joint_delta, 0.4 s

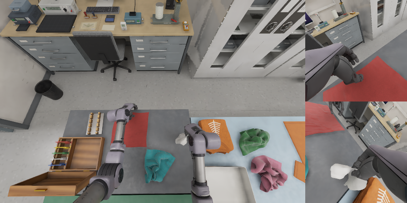R joints -18 -4 121 6 -79 -21, 328 -231 953, -17 -5 -98, 93 33 -18, 0, tips 13 35 125, 21 49 125, 5 50 126, -12 43 55, -28 40 51. L joints 13 -7 70 20 -51 -17, 527 128 862, -8 -28 -96, -97 25 1, 40, tips 15 -19 124, 23 -74 125, 5 -74 125, -11 -40 67, -27 -38 59. Torso joints 647. Base. Camera 220 -2 1737, 41 -1 -91, -3 -100 0

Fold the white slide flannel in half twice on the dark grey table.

R571469409451481493500t505533486i499484492m500484491r500499501l500499501 L500500500500500500499t500500500i500500500m500500500r500501499l500500500 B500500500
